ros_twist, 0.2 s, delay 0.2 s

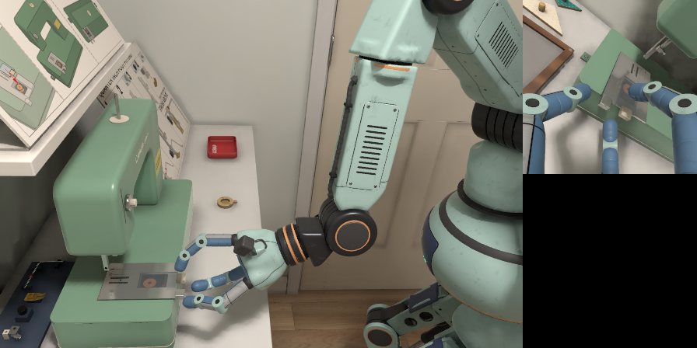R 438 380 99, 83 36 -42, 42 -90 7, 46, tips 0 -31 147, 27 15 146, -26 16 147. Base. Camera 226 793 576, 22 -83 -52, -96 -29 5

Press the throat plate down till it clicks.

twist: {linear: {x: 0.043, y: -0.011, z: 0.034}, angular: {x: -0.73, y: 0.22, z: 0.89}}
gripper: {position: 0.046}
thumb: {thumb_x: 0.000, thumb_y: 0.000, thumb_z: 0.000}
index: {index_x: 0.000, index_y: 0.000, index_z: 0.000}
middle: {middle_x: 0.000, middle_y: 0.000, middle_z: 0.000}
cmd_vel: {linear: {x: 0.000, y: 0.000}, angular: {z: 0.00}}
